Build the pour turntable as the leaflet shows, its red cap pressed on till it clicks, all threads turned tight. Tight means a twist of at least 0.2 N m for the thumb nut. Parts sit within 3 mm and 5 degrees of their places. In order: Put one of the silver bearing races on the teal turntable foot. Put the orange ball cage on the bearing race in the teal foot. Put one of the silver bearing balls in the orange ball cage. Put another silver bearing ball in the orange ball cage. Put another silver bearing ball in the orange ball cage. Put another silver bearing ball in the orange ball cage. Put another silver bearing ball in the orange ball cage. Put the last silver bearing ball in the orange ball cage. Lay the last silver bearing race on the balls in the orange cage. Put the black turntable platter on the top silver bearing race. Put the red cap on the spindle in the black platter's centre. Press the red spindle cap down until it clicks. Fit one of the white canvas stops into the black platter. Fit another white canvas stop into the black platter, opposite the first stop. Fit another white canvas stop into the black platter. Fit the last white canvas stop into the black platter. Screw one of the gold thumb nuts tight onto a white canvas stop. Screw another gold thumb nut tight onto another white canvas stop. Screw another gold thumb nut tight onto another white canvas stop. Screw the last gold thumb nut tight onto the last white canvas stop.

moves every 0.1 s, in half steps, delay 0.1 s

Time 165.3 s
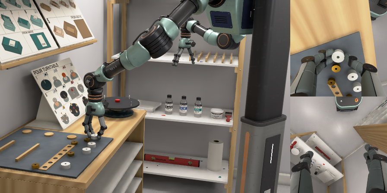C514 R562588824500600500421500439126t500425646i512574647m488574647e613548765 L453636639500600500581500441023t500520645i512480646m488480647e513533608

L505456531500490500500t500475489m500520492
L506462560500480500500
L505468585500472500500m500520492
L506470604500466500500
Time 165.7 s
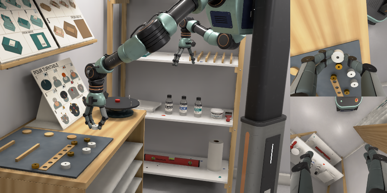C514 R563588823500600500421500439126t500425646i512574647m488574647e613548765 L454628650500600500588500452021t500519645i512481646m488481646e511531609

L505470608500464500500
L505470608500464500500
L505470608500464500500
L507468609500464500500
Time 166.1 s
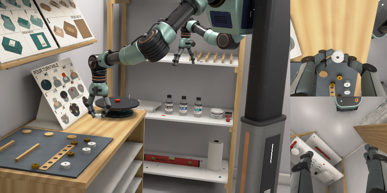C514 R562588824500600500421500439126t500425646i512574647m488574647e613548765 L454623672500600500597500476021t500519645i512481646m488481646e512543621

L506468611502464501500
L506472611502464501500
L505476613500462500500
L506480611500464500500
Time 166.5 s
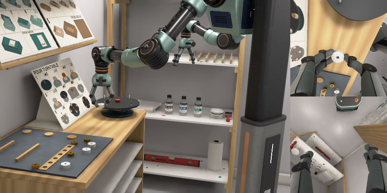C514 R563588824500600500421500439126t500425646i512574647m488574647e613548765 L455617696500600500600500503021t500519645i512481646m488481646e513552641

L505486608500464500500
L507490602500466500500
L507494590500470500500
L505496561499480502500
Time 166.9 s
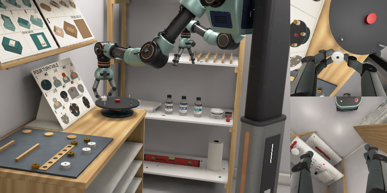C514 R563588824500600500421500439126t500425646i512574647m488574647e613548765 L456615717501600500596499527021t500519645i512481646m488481646e514554662

L503500537501488503500
L503500514
L502498504502498501500
hold
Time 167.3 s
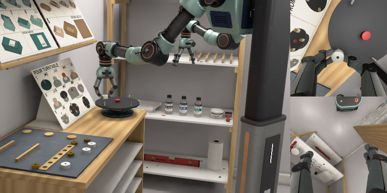C514 R563588824500600500421500439126t500425646i512574647m488574647e613548765 L456616722500600500595500532021t500519645i512481646m488481646e515554667

hold
hold
hold
L504498498
hold
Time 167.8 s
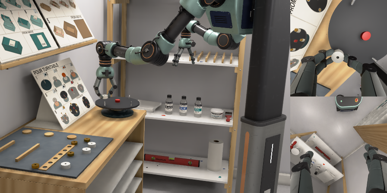C514 R563588824500600500421500439126t500425646i512574647m488574647e613548765 L456616722500600500595500532021t500519645i512481646m488481646e515554667

L502498497
hold
hold
hold
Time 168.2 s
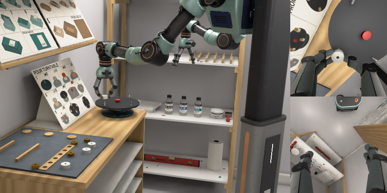C514 R563588824500600500421500439126t500425646i512574647m488574647e613548765 L456616722500600500595500532021t500519645i512481646m488481646e514554667

L503504502t500477490i500520492
L504510505
L505514503
L502516501
L503514499
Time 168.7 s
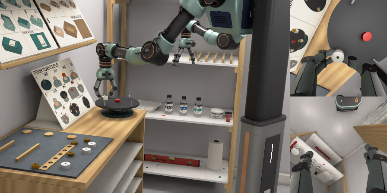C514 R563588824500600500421500439126t500425646i512574647m488574647e613548765 L456618723500600501595500532021t500519645i512481646m488481646e515554668

L503508499
hold
hold
hold
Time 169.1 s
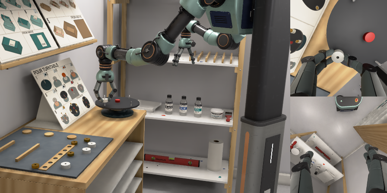C514 R563588824500600500421500439126t500425646i512574647m488574647e613548765 L456620723500600500595500532021t500519645i512481646m488481646e515554669

hold
L503508499
L503518499
L504522498
L503518499500500500500
hold
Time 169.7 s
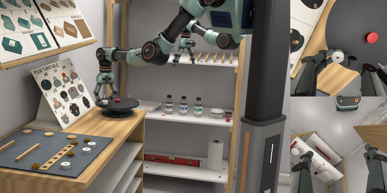C514 R563588824500600500421500439126t500425646i512574647m488574647e613548765 L456624723500600500595500532021t500519645i512481646m488481646e515554670

L503502499
hold
hold
L503494499t500483493i500516494m500516494
Lt500494498i500505498m500506498
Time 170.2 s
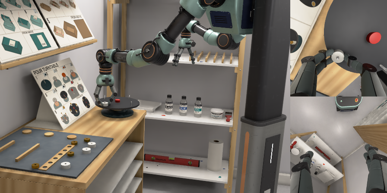C514 R563588824500600500421500439126t500425646i512574647m488574647e613548765 L456625723500600500595500532021t500519645i512481646m488481646e515554670

L501494498t500501500i500499500m500499500
L501492498t500502500i500498500m500498500
L503476499t500502500i500497500m500497500
L504460498t500503500i500496500m500496500
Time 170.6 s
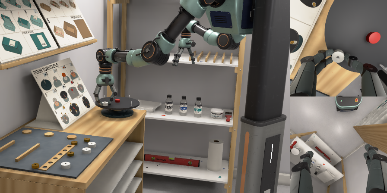C514 R563588824500600500421500439126t500425646i512574647m488574647e613548765 L456624723500600500595500532026t500522645i512479646m488479647e515554670

L504458486500498500500t500513500i500487500m500488500
L502470469500496500500t500514500i500487500m500486500
L501484440500492500500m500489500
L500496414500488500500i500495500
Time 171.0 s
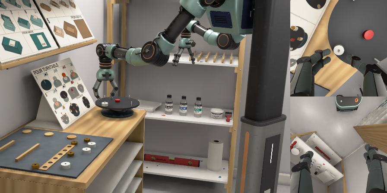C514 R563588824500600500421500439126t500425646i512574647m488574647e613548765 L456617719499600500594500534049t500534645i512467646m488467647e515555662

L500504395500486500500
L499508390501486498500
L500510388501486498500
L500512391500486500500
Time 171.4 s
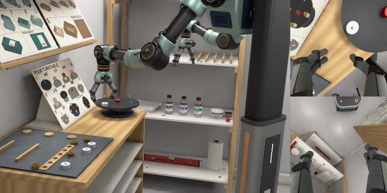C514 R563588823500600500421500439126t500425646i512574647m488574647e613548765 L455619697500600501590500543055t500537645i512465646m488464647e513552639

L500514391500486500500
L500514391500486500500
L501514389500486500500
L501516389500486500500
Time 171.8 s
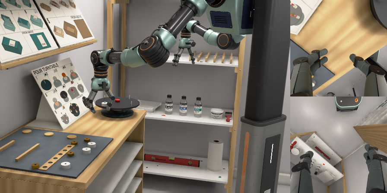C514 R563588824500600500421500439126t500425646i512574647m488574647e613548765 L455622674500600500585500552055t500537645i512465646m488464647e512542619

L500516391500486500500
L499514390500484500500
L500514391500484500500
L500514391500486500500
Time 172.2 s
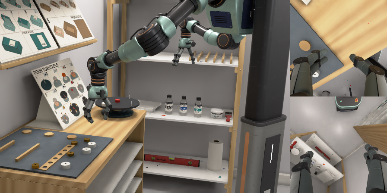C514 R563588823500600500421500439126t500425646i512574647m488574647e613548765 L454626651500600500579500561055t500537645i512465646m488464647e510528607

L500516391500486500500
L500514391500486500500
L502514396500486500500
L501512412500490500500
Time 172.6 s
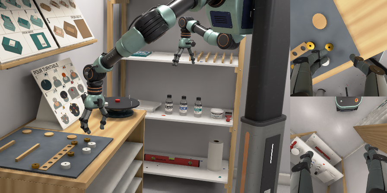C514 R563588824500600500421500439126t500425646i512574647m488574647e613548765 L454630629500600500572500569055t500537645i512465646m488464647e509519601

L502516438500492500500
L502518469
L503512490
L504502498
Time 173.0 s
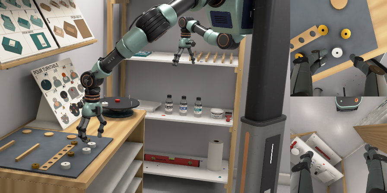C514 R563588823500600500421500439126t500425646i512574647m488574647e613548765 L453633618500600501569499573055t500537645i512465646m488464647e511522601

hold
hold
hold
hold
L501510498t500495500i500505500m500505500
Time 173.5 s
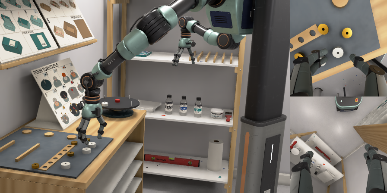C514 R563588824500600500421500439126t500425646i512574647m488574647e613548765 L454634618500600501569500572055t500537645i512465646m488464647e511522601

L500522500
L502524501t500495500i500505500m500505500
L503518499497500501500t500495500i500505500m500505500
L503510499t500495500i500505500m500505500
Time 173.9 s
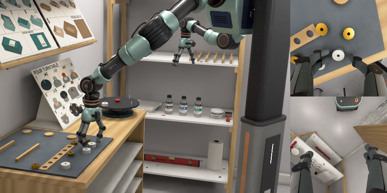C514 R563588824500600500421500439126t500425646i512574647m488574647e613548765 L453638618500600500569500572045t500532645i512470647m488469647e513528604

L504504500t500495500i500505500m500505500
Lt500495500i500505500m500505500
Lt500495500i500505500m500505500
Lt500495500i500505500m500506500
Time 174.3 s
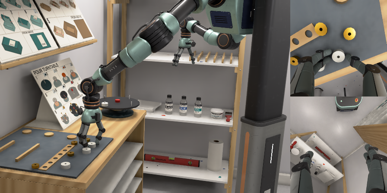C514 R563588824500600500421500439126t500425646i512574647m488574647e613548765 L453639618500600499569501572034t500525645i512476647m488472647e513529605

Lt500495500i500505500
Lt500495500i500505500m500506499
Lt500499500i500502500m500507499
Lt500501500i500500499
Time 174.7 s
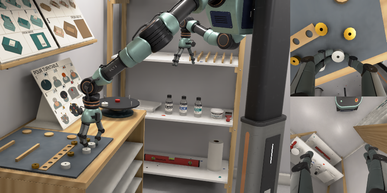C514 R563588824500600500421500439126t500425646i512574647m488574647e613548765 L453639618500600499569501572026t500521646i512478647m488477647e513529604

L503496499m500505500
L503480499m500505500
L503460502t500495498i500503499m500502499
L505452515t500484494i500511497m500508497
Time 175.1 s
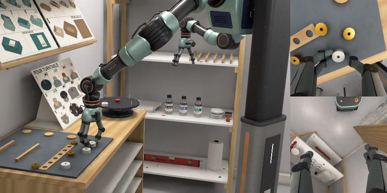C514 R562588824500600500421500439126t500425646i512574647m488574647e613548765 L453635618500600499569501573026t500523646i512479646m488481647e512525602

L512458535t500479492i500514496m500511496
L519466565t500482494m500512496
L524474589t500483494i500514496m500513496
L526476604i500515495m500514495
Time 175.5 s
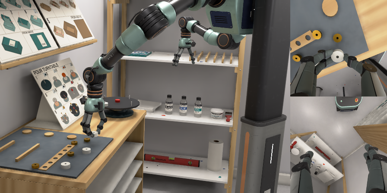C514 R563588824500600500421500439126t500425646i512574647m488574647e613548765 L456629630500600499569501572022t500519645i512479646m488480646e508517601

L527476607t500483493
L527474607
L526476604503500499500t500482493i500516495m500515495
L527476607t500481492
